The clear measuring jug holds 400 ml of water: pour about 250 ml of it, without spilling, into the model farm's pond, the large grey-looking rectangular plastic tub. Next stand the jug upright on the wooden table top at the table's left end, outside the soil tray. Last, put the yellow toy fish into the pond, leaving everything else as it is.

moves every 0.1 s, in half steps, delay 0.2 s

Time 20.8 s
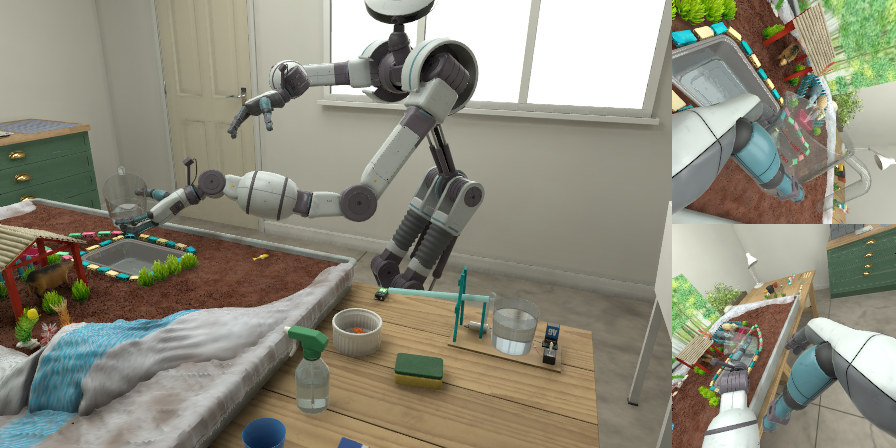C520 R426566661486564425406516531119t521486652i530630654m506630655e442533806 L344612592403508524516447583102t521507653i529384655m505386654e513615610

hold
hold
hold
L512494491498500500500
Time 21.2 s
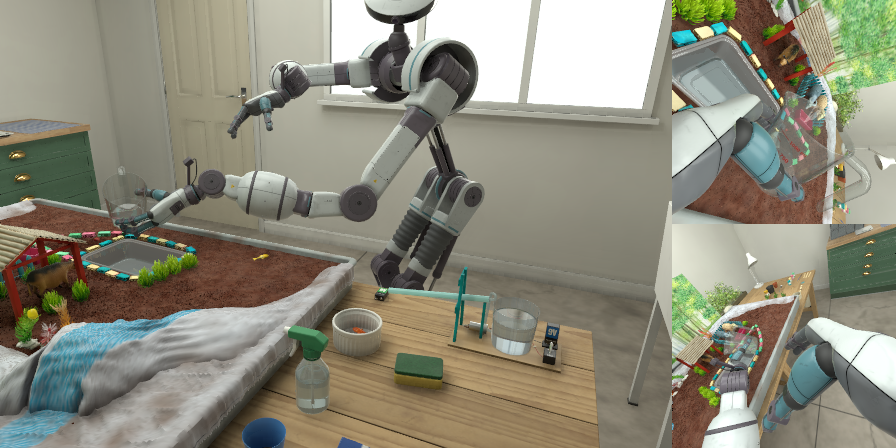C520 R426566661486564425406516531119t521486652i530630654m506630655e442533806 L344612592403508524516447583102t521507653i529384655m505386654e513615610

L528488478496502501500
L552484458494504499500
L569478442491508498500e566510426
L590472425487510497500e586504399
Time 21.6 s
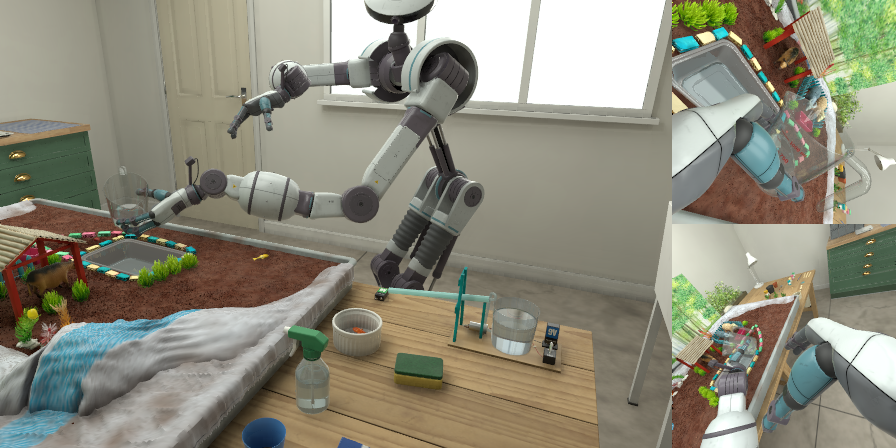C520 R426566661486564425406516531119t521486652i530630654m506630655e442533806 L347611589403508524517448584102t521507653i529384655m505386654e518616606

L603464412485512499500e601496384
L615466407483512498500e614486377
L618464404483514498500e620472375
L618462404483514498500e622456375
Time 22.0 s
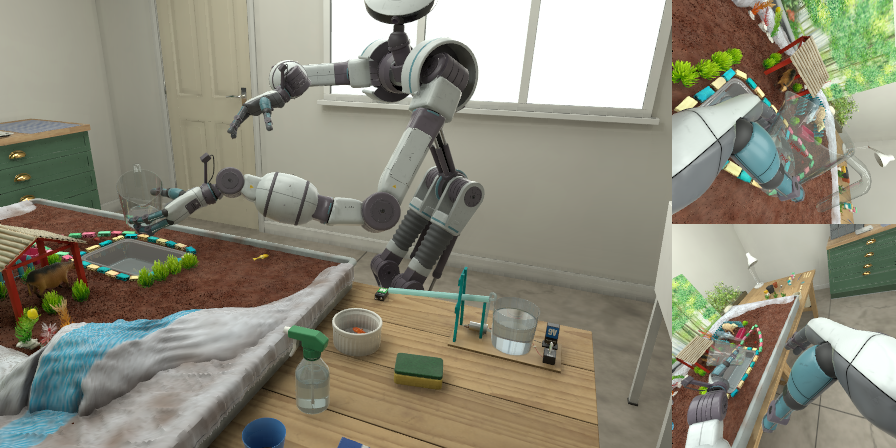C520 R426566661486564425406516531119t521486652i530630654m506630655e442533806 L363606576405512528520454587102t521507653i529384655m505386654e532617591

L618464402485514497500e627442378
L620466402485514497500e630428383
L621464400483514498500e633412389
L623468399483514498500e637396396
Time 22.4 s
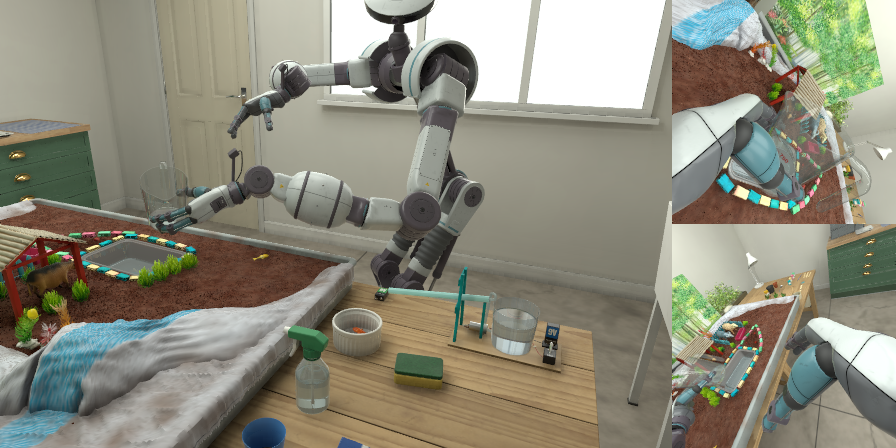C520 R426566661486564425406516531119t521486652i530630654m506630655e442534806 L390599555408519535527465590102t521507653i529384655m505386654e562606562

L625472399483514496500
L625476399483514496500e632378422
L624478401483514498500e626398448
L618480404485514497500e612418471
